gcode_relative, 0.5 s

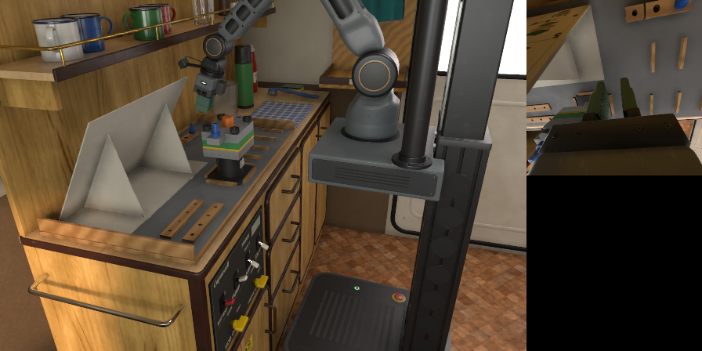R 551 39 979, 32 4 -95, 9 -100 0, 22. Base. Camera -80 1121 1341, 34 -83 -44, -93 -37 -2

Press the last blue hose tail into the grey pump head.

G91 G1 X70.8 Y-75.6 Z-40.7 A0.0 B-0.3 C-6.1 S21.9
